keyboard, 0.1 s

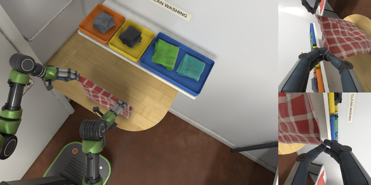R 25 898 281, 58 34 74, 21 -94 27, 0, tips 0 -5 146, 12 6 148, -12 4 146. L -210 898 418, 93 35 8, -34 94 -3, 0, tips 0 5 146, 12 -3 148, -12 -5 148. Base. Camera 1284, 11 93 36, 99 -11 0

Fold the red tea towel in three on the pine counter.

R> a3 f6 s4 L> a3 f6 s5
